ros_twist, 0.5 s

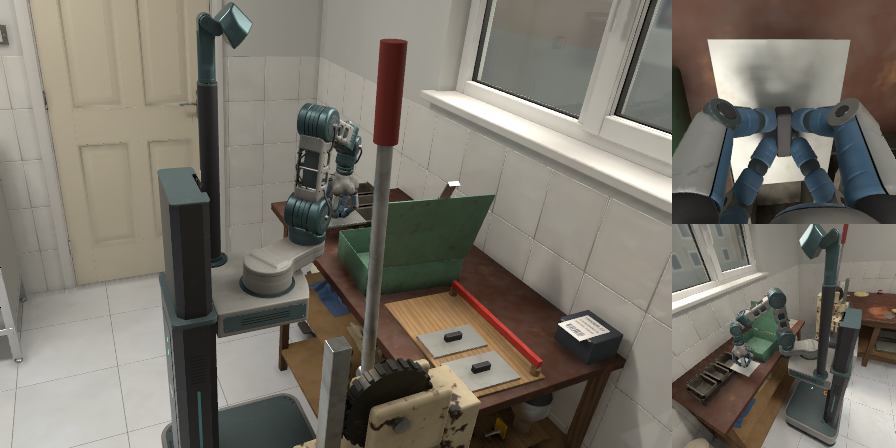R 415 302 104, 0 12 -99, 72 69 8, 22, tips 0 -21 156, 21 0 156, 0 21 156, -21 0 157. Base. Camera -342 -1219 915, 39 80 -45, 91 -41 8

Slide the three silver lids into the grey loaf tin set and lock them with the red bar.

twist: {linear: {x: 0.116, y: -0.003, z: -0.001}, angular: {x: 0.00, y: 0.00, z: 0.00}}
gripper: {position: 0.008}
thumb: {thumb_x: 0.000, thumb_y: 0.000, thumb_z: 0.000}
index: {index_x: 0.000, index_y: 0.000, index_z: 0.000}
middle: {middle_x: 0.000, middle_y: 0.000, middle_z: 0.000}
ring: {ring_x: 0.000, ring_y: 0.000, ring_z: 0.000}
cmd_vel: {linear: {x: 0.000, y: 0.000}, angular: {z: 0.000}}
